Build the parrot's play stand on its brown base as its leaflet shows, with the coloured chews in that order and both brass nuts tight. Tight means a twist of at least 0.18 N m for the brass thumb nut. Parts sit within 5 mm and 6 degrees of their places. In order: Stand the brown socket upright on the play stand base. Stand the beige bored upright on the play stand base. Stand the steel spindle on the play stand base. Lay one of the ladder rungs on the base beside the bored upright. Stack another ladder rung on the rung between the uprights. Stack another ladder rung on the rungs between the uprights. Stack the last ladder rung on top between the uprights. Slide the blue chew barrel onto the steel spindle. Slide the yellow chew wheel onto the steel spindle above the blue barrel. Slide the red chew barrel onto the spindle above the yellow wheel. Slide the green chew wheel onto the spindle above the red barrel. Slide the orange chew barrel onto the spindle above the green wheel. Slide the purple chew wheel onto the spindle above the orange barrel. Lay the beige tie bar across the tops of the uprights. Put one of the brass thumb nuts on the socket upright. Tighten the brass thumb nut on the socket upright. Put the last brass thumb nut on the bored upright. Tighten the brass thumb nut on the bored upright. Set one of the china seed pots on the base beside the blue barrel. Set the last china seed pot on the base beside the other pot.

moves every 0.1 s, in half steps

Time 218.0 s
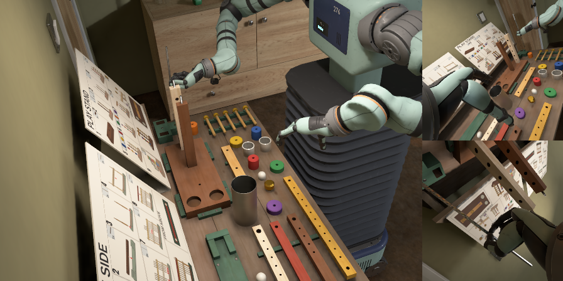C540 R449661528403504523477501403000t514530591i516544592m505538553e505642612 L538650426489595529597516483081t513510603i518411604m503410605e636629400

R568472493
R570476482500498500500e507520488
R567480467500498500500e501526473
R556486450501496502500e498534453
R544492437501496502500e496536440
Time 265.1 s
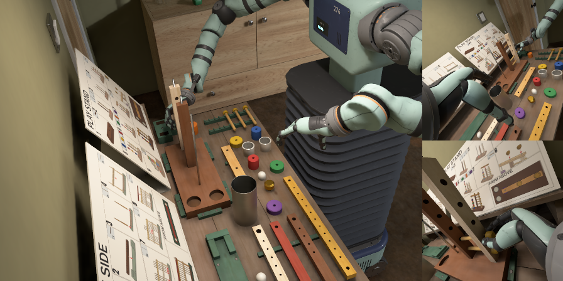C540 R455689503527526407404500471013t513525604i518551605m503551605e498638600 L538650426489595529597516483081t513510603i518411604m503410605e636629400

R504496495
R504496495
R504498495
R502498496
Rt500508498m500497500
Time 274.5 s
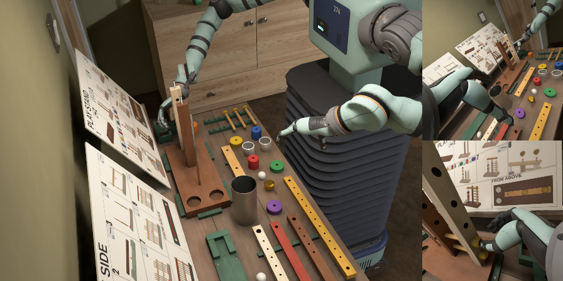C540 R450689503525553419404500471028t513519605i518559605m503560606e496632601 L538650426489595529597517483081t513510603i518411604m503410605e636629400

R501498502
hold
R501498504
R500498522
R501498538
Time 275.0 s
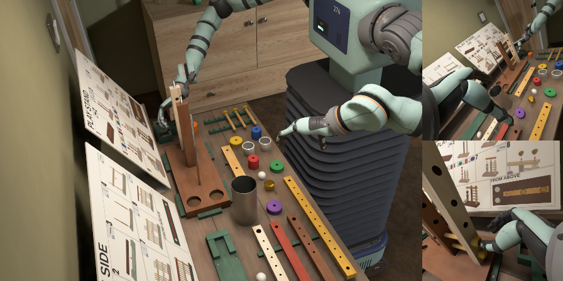C540 R450689504525553419404500471028t513519605i518559605m503560606e496631601 L538650426489595529597516483081t513510603i518411604m503410605e636629400

R515502548
R535506551497500499500
R554508558494500499500
R568512565494498499500
R574514571494498499500
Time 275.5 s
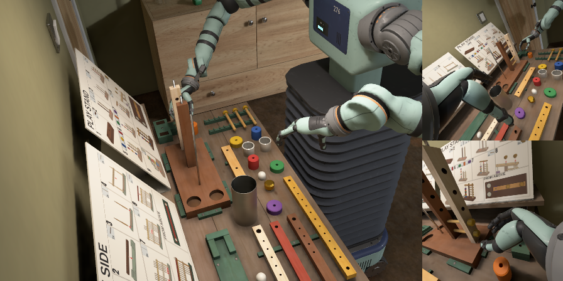C540 R460692520525551418404499471028t513519605i518559605m503560606e504634617 L538650426489595529597517483081t513510603i518411604m503410605e636629400

R575514572
R576514570496500498500e547492560
R576516570493498497500e540480552
R573516569e540478548
R570514564494498499500e538480542
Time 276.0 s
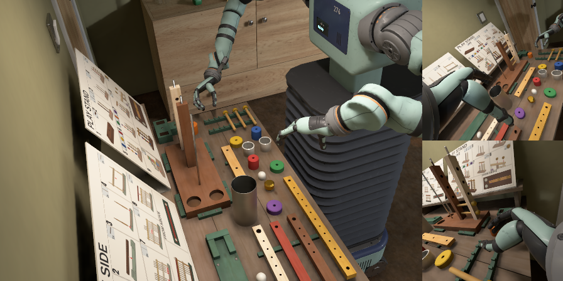C540 R479696539525548416404499471028t513519605i518559605m503560606e518632634 L538650426489595529597517483081t513510603i518411604m503410605e636629400

R559516555e529486529
R545522542496500498500
R530530526
R517536515
R508524504
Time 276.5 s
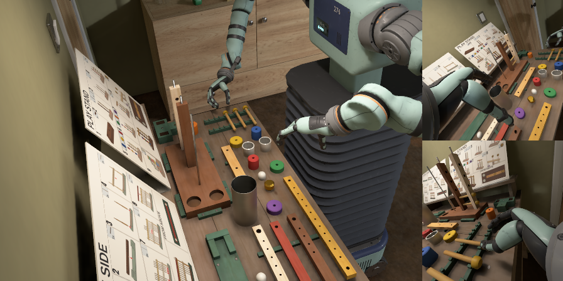C540 R490704549526545415404500471028t513519605i518559605m503560606e523633638 L538650426489595529597517483081t513510603i518411604m503410605e636629400

hold
R501498502
hold
hold
R504502495
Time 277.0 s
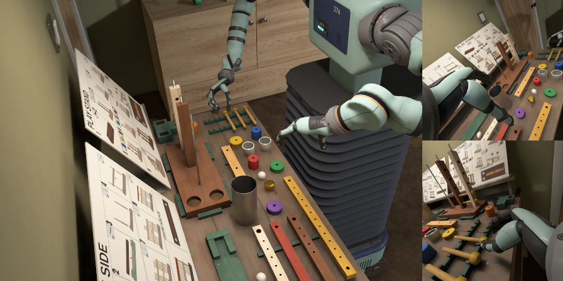C540 R490705549526545415404500471028t513519605i518559605m503560606e523634637 L538650426489595529597516483081t513510603i518411604m503410605e636629400

R505510489
R504512488
R504512488
R505512487
R507510488
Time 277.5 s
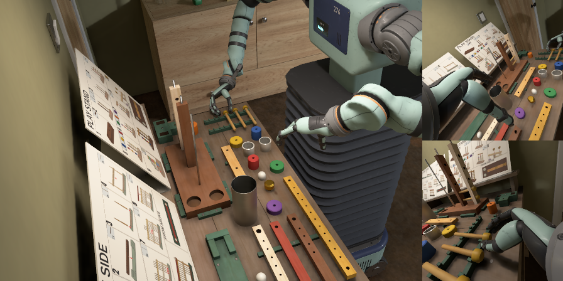C540 R491709546526545415404500471028t513519605i518559605m503560606e523638635 L538650426489595529597516483081t513510603i518411604m503410605e636629400

R504504495
hold
hold
R502498499t500505500i500497500m500497500
Rt500507500i500495500m500494500
hold
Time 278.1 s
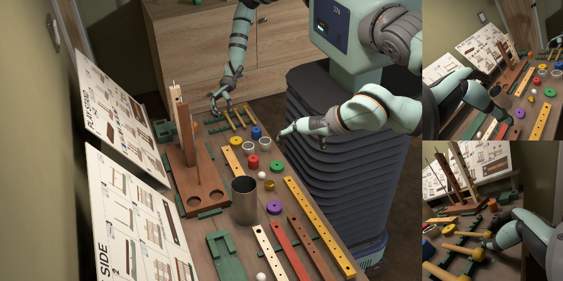C540 R491710545526545415404500471022t513522605i518557605m503557606e524640635 L538650426489595529597516483081t513510603i518411604m503410605e636629400

R502496499t500505500i500495500m500494500
Rt500500499i500495500m500494500
Ri500495500m500494500
Ri500495500m500499500
Rt500501500i499499500m500498499
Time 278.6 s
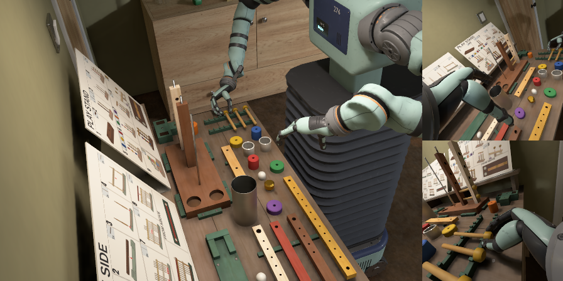C540 R491710545526545415404500471015t513522604i518550606m503550606e524640635 L538650426489595529597516483081t513510603i518411604m503410605e636629400

R501498502t500507499i499498499m500498499
Rt501511498i499496498m500496498
Rt500509498
R501492502t500509498i500495498
R498472501
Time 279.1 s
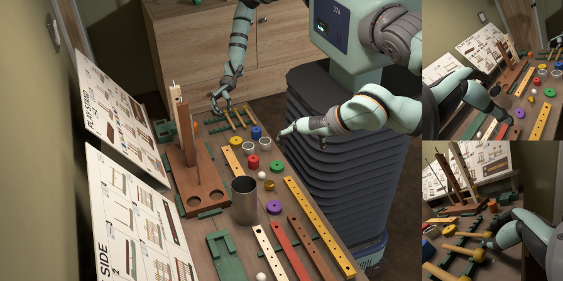C540 R491709545526545415404500471013t513524604i517550605m503549605e524639635 L538650426489595529597516483081t513510603i518411604m503410605e636629400

R493452497
R478448493498500501500
R459452486t500510498i500495499m501496499
R439454481497498499500t500509498
R423454475496500498500t500508498
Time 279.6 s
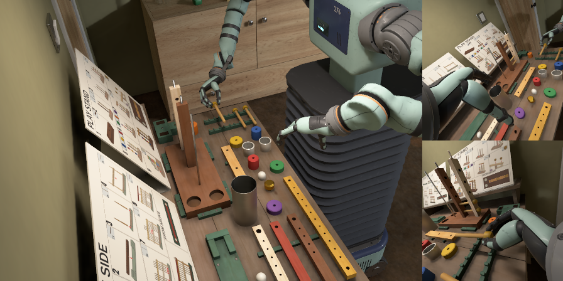C540 R480696541526544414405499470013t513524605i518550605m504550606e519632635 L538650426489595529597517483081t513510603i518411604m503410605e636629400

R415452470496500498500
R412450470496500501500
R411450471496500501500t500510497
R413452472496500498500
R423456475t500511497i499494498
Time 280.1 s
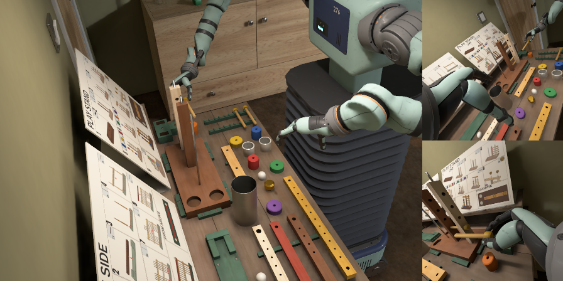C540 R456683533528540413405500470013t513524604i518550605m504550606e504623622 L538650426489595529597516483081t513510603i518411604m503410605e636629400

R434462477498502501500t501511497m500495498
R457472476498502501500
R480482477
R494490487
hold
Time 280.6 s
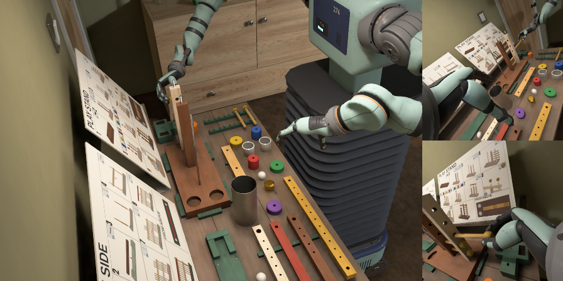C540 R447678527527539412405499470013t513524604i518550605m503550606e498620615 L538650426489595529597516483081t513510603i518411604m503410605e636629400

hold
R503498501
hold
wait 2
R505496497500504500500
R506494491500508500500
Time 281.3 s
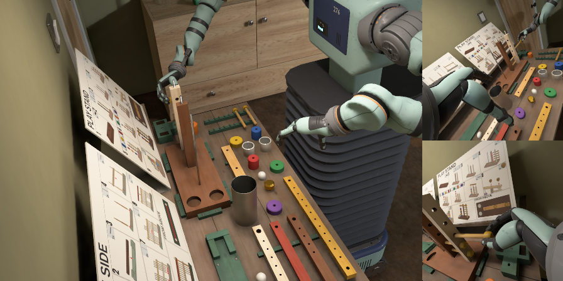C540 R448678526525540412404499472013t513524604i518550605m503550606e499620615 L538650426489595529597516483081t513510603i518411604m503410605e636629400

R507494493
R506496494
R504498492
R504498488
R506496491
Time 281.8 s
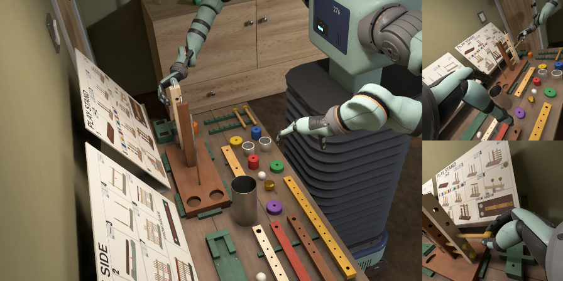C540 R449678524524539411404499474013t513524604i518550605m503550606e499623616 L538650426489595529597516483081t513510603i518411604m503410605e636629400

hold
hold
hold
R509498477
R515498451
R519498442502502499500
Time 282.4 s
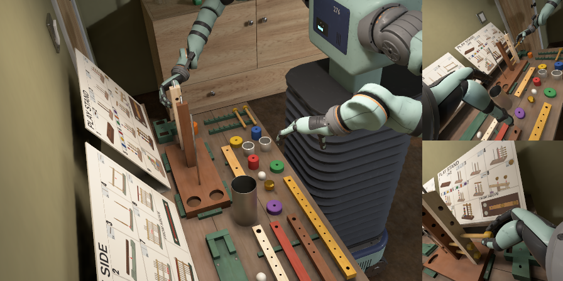C540 R450678518524540411404499474013t513524604i518550605m503550606e499626614 L538650426489595529597516483081t513510603i518411604m503410605e636629400

R520496436
R520496441
R518496452
R509496474
hold
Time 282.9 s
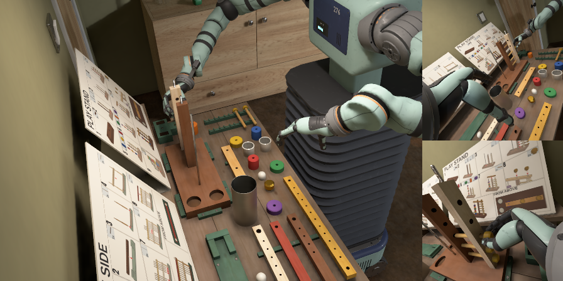C540 R455678504524540412403500474013t513524604i518550605m503550606e502638609 L538650426489595529597517483081t513510603i518411604m503410605e636629400

R503496501
hold
hold
R502498499498500501500
R502498499497498499500
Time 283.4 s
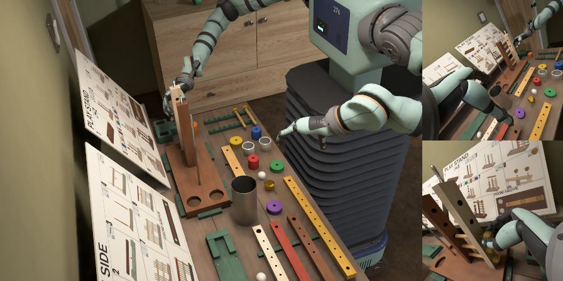C540 R455678504523540411403500474013t513524604i518550605m503550606e502639609 L538650426489595529597516483081t513510603i518411604m503410605e636629400

R502498496
R502496496
R504498495t500511497
R504498495
hold
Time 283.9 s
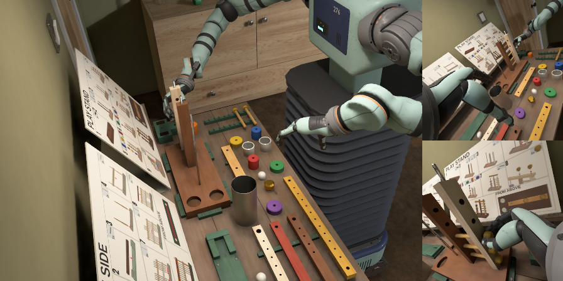C540 R455678502524539411404500473013t513524604i518550605m503550606e501639608 L538650426489595529597517483081t513510603i518411604m503410605e636629400

R503496501
hold
hold
Rt500509498i500495499m500496499
R502496499t500503499i500498499m500499499
Rt500499500i500501500m500501500
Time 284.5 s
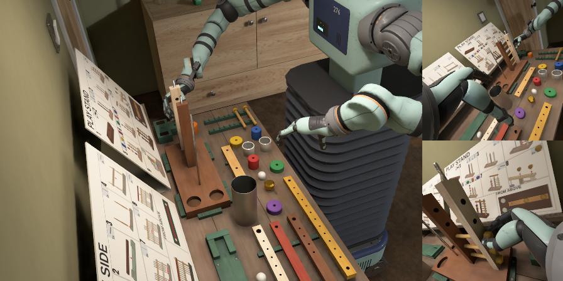C540 R455678502524539411404500474013t513524605i518550606m503550606e501639608 L538650426489595529597517483081t513510603i518411604m503410605e636629400

R502498503t500499500m500501500
R502498503t500498500i500502500m500502500
Rt500498500i500503500m500503500
Rt500495500i500507500m500507500
R499496506i500507500m500508499
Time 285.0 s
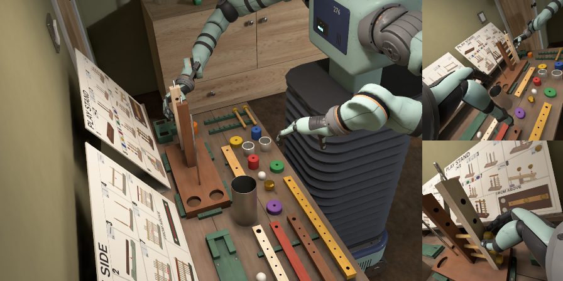C540 R455678502524539411404500474021t513520605i518555606m503554606e501639608 L538650426489595529597517483081t513510603i518411604m503410605e636629400

R494496516501498502500t500498500
R490496524507498503500
R481496515518498505500t500501500
R477496501524496508500
R486496490518496505500m500499500
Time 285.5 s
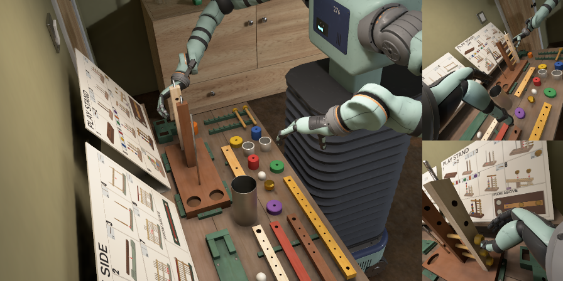C540 R451678505524547415404500472028t513519605i518559606m503560605e497629606 L538650426489595529597517483081t513510603i518411604m503410605e636629400

R497496485508498502500
R502496489
R503496498
hold
hold
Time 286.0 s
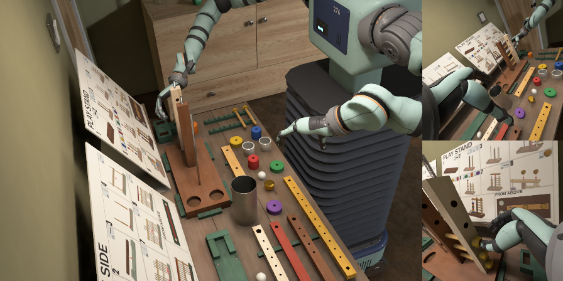C540 R450678503525552419404500471028t513519605i518560606m503559605e495628604 L538650426489595529597517483081t513510603i518411604m503410605e636629400

hold
R500498522
R501500540
R516506545
R536512546
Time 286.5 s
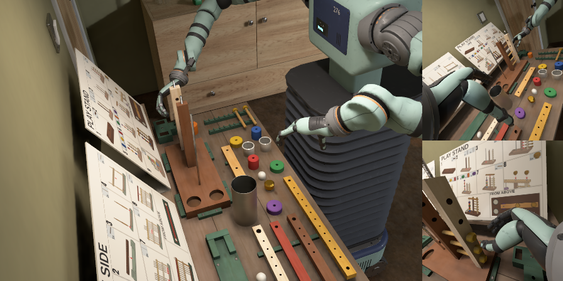C540 R450679508525553419404500471028t513519605i518560606m503559605e497626609 L538650426489595529597517483081t513510603i518411604m503410605e636629400

R555518552497500499500
R566522559494500499500
R574526563
R577528564494498499500
R577528564
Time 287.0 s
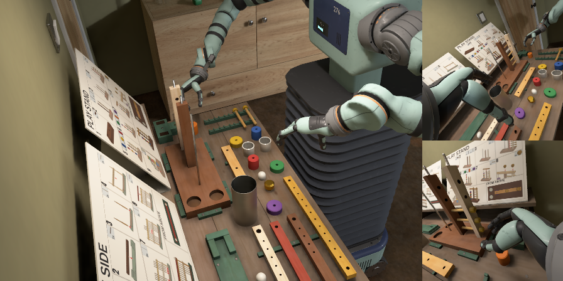C540 R468686525525550417404500471028t513519605i518560606m503559605e513636627 L538650426489595529597517483081t513510603i518411604m503410605e636629400

R577528564496500498500
R577528564494500499500
R577528564
R575528561496498498500
R570526557496498498500
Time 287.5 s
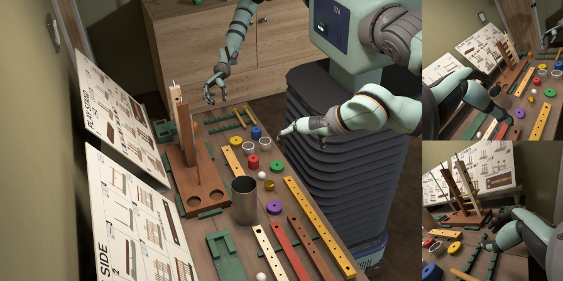C540 R489694543525547416404500471028t513519605i518560606m503559605e530636641 L538650426489595529597517483081t513510603i518411604m503410605e636629400

R560526549
R546530539497500499500
R530536523
R517538510
R505524504
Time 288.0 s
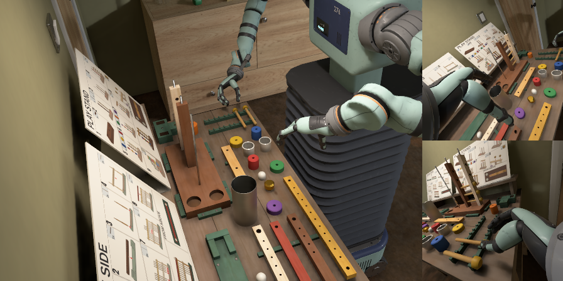C540 R499704552526545415404500471028t513519605i518560606m503559605e536637644 L538650426489595529597517483081t513510603i518411604m503410605e636629400

hold
hold
hold
hold
hold
R503502493
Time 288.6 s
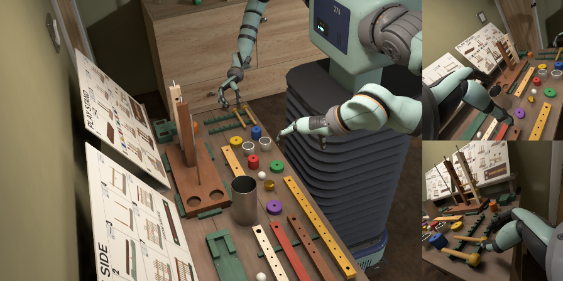C540 R499705552526546415404500471028t513519605i518560606m503559605e536638643 L538650426489595529597517483081t513510603i518411604m503410605e636629400

R504510488
R504512488
R504512488
R504512488
R505510489
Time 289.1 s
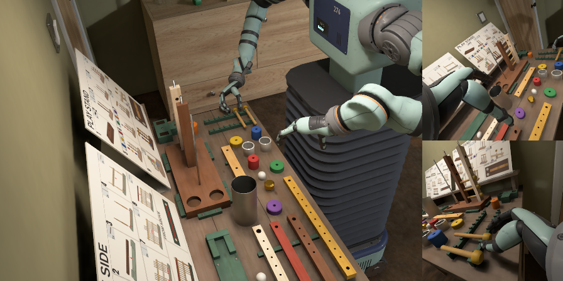C540 R500709548526545415404500471028t513519605i518560606m503559605e536642641 L538650426489595529597517483081t513510603i518411604m503410605e636629400

R504506492
R502500499500498500500
hold
hold
Rt500503500i500496500m500497500
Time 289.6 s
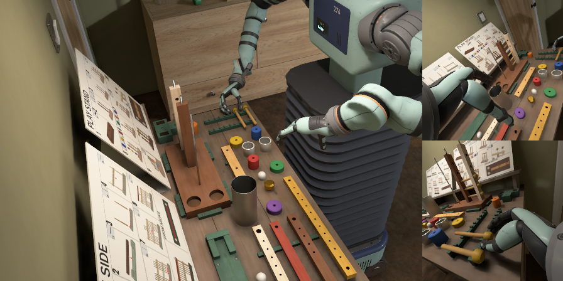C540 R500710548527545415405500470027t513519605i518559606m503559605e536643640 L538650426489595529597516483081t513510603i518411604m503410605e636629400

R502498499t500505500i500494500m500495500
Rt500505500i500494500
Rt500505500i500494500m500495500
Rt500499500i500494500m500495500
Rt500499500i500494500m500495500
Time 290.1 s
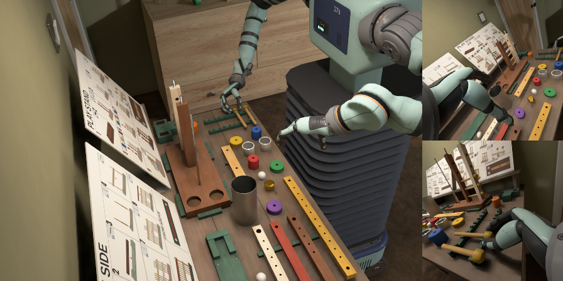C540 R500710548527545415405500470016t513522605i518551606m503552605e536643640 L538650426489595529597517483081t513510603i518411604m503410605e636629400

Ri500499500m500495500
Rm500495500
Rt500504499i499496499m500499500
Rt500509498i499493498m501499499
Rt500511497i499492497m501499498
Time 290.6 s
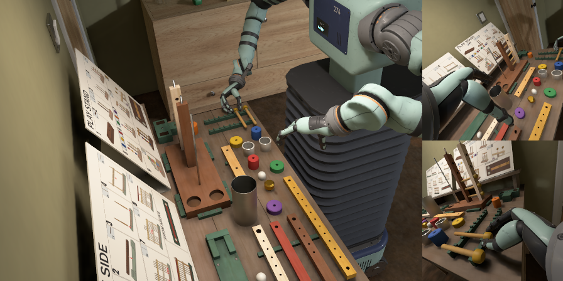C540 R500710547527545415405500470014t513522605i518549606m503549606e536644640 L538650426489595529597517483081t513510603i518411604m503410605e636629400

R500494500t500510498i500493498m500498498
R497472499i500494498
R494452499t501509498m500497499
R478444493497500499500t501509498i499493498
R459446486t501510498
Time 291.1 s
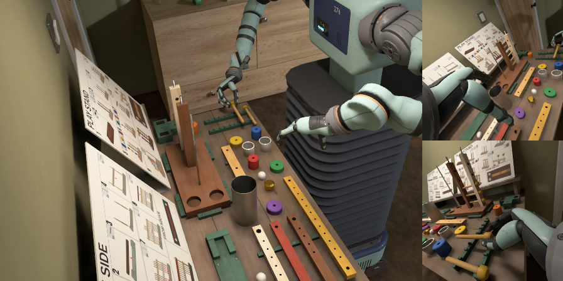C540 R497700546527545415405500470013t512523605i518549606m503549605e535639642 L538650426489595529597517483081t513510603i518411604m503410605e636629400

R438446479497500499500t502511497i499492497
R423446475496500501500m500496498
R416446472
R413442472497500499500t501511497
R413442474496500498500
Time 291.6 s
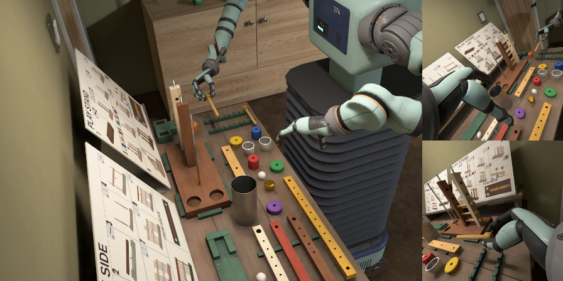C540 R475686539527542413405500470013t513523605i517548606m503549605e519630636 L538650426489595529597516483081t513510603i518411604m503410605e636629400

R414442473
R413442472497502499500
R416442472t501512497
R424448477498500501500
R437454478498500501500
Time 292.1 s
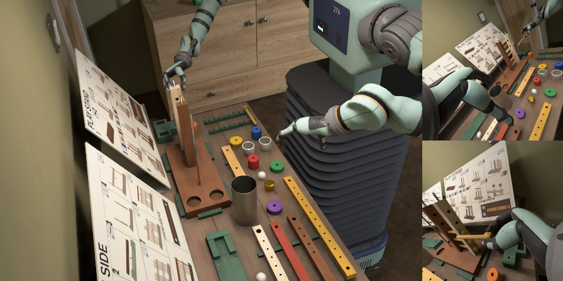C540 R454672532528539412405500470013t513523605i517548606m503549605e504618624 L538650426489595529597516483081t513510603i518411604m503410605e636629400

R458466477498502501500i500491497m501497499
R480480475
R494490484
hold
hold
hold
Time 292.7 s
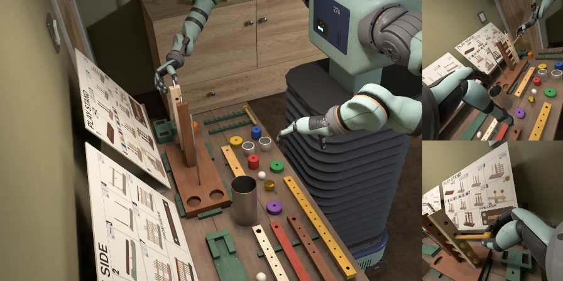C540 R447668527527539412404499470013t512523605i519548606m504549605e500616619 L538650426489595529597517483081t513510603i518411604m503410605e636629400

hold
R503496498496504498500
R504494495493508497500
R504494495
R504494495
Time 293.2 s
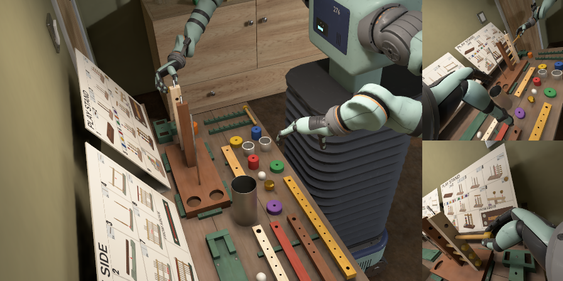C540 R448667526524536410403500474013t512523605i519548606m504549605e501618620 L538650426489595529597517483081t513510603i518411604m503410605e636629400

R506496491500502500500
R507498488
R504498492
Rt503512497
hold
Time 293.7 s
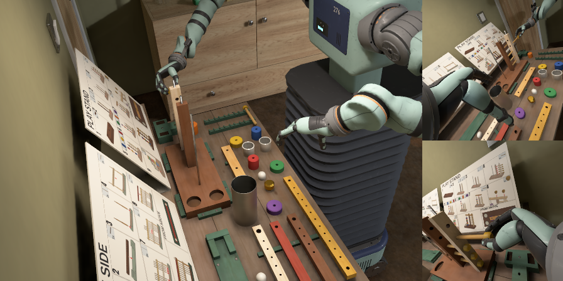C540 R448667524524536410403500475013t513523605i519548606m504549605e501620620 L538650426489595529597516483081t513510603i518411604m503410605e636629400

hold
R509496477
R515496451t501510498i499493498
R519496439t501509498i499494498m500498499
R521498435
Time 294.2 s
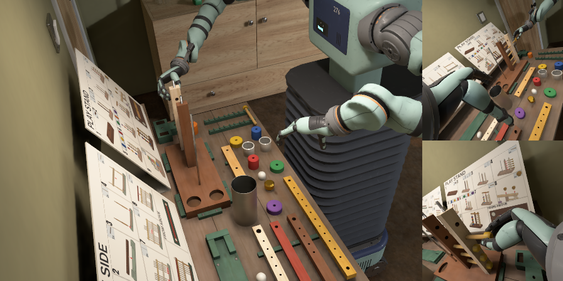C540 R452667513524536410403500474013t513523605i518548606m504549605e501625617 L538650426489595529597516483081t513510603i518411604m503410605e636629400

R520496441
R516496453
R509496474
R504498492499500498500
hold
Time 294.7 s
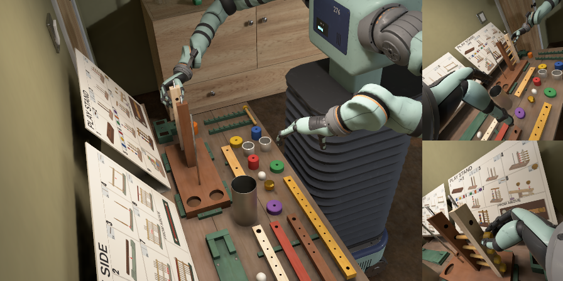C540 R454667504524536410403501474013t513523605i518549606m504549605e501634611 L538650426489595529597517483081t513510603i518411604m503410605e636629400

hold
hold
R501498502497496499500
R500500500494494499500
R498498501
R499498503498498501500
